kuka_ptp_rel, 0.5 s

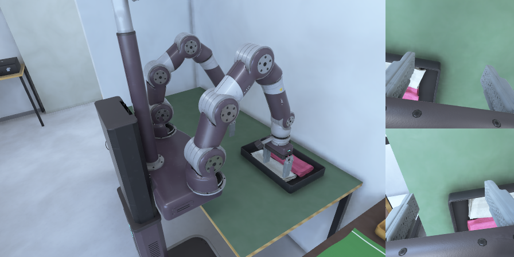R joints 1 20 15 120 0 26 0, 381 -193 971, -1 0 -100, 0 100 0, 94. L joints -7 6 38 106 0 29 8, 379 149 974, 1 0 -100, -1 100 0, 94. Torso joints 743. Base. Camera -231 -715 1629, 38 77 -52, 87 -48 -7

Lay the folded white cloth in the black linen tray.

END
